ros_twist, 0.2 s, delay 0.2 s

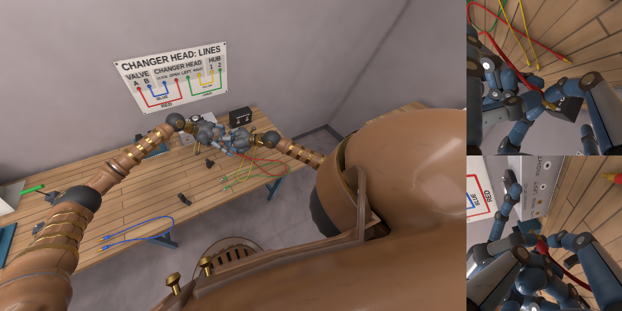R 635 -231 156, 69 56 -47, -72 44 -54, 0, tips 0 23 142, 21 0 180, 0 -22 106, -21 0 180. L 661 -232 151, 0 -71 -71, 1 70 -71, 7, tips 0 14 162, 127 0 172, -1 -13 161, -116 0 177. Base. Camera 102 -35 809, 52 -25 -81, -44 -90 0

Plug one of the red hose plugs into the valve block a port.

right_twist: {linear: {x: 0.000, y: 0.000, z: 0.000}, angular: {x: 0.00, y: 0.00, z: 0.00}}
right_gripper: {position: 0.000}
right_thumb: {thumb_x: 0.000, thumb_y: 0.000, thumb_z: 0.000}
right_index: {index_x: -0.032, index_y: 0.000, index_z: -0.014}
right_middle: {middle_x: 0.000, middle_y: 0.000, middle_z: 0.000}
right_ring: {ring_x: 0.032, ring_y: 0.000, ring_z: -0.014}
left_twist: {linear: {x: 0.000, y: 0.000, z: 0.000}, angular: {x: 0.00, y: 0.00, z: 0.00}}
left_gripper: {position: 0.000}
left_thumb: {thumb_x: 0.000, thumb_y: 0.000, thumb_z: 0.000}
left_index: {index_x: 0.000, index_y: 0.000, index_z: 0.000}
left_middle: {middle_x: 0.000, middle_y: 0.000, middle_z: 0.000}
left_ring: {ring_x: 0.000, ring_y: 0.000, ring_z: 0.000}
cmd_vel: {linear: {x: 0.000, y: 0.000}, angular: {z: 0.00}}
